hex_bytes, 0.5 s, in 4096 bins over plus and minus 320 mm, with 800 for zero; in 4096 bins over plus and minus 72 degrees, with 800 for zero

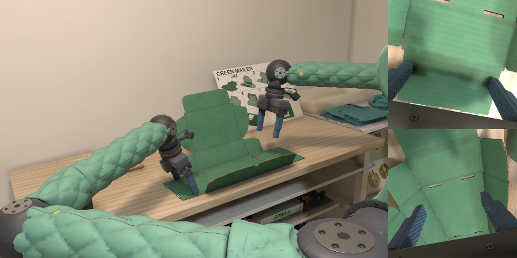R 238 448 1240, -19 97 -11, 48 0 -87, 80. L -57 549 1065, 27 95 16, 51 0 -86, 110. Base. Camera 566, -2 33 95, 100 5 0

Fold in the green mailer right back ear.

9B862C77A7D578180B464804801800800800800000800801801
